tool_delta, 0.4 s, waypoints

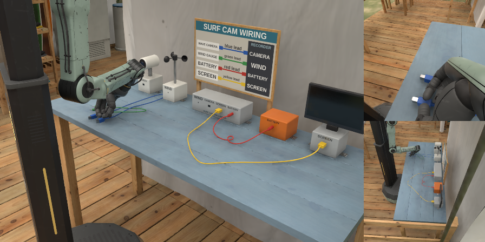R -348 674 1472, -21 85 -48, -69 21 69, 0, tips 22 42 129, 24 70 130, 8 52 89, -13 48 80. Base. Camera 1491, 0 42 91, 100 0 0

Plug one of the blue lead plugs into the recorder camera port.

R498497505503501501501t500507500i501493500m500500500r500500500 B500500500
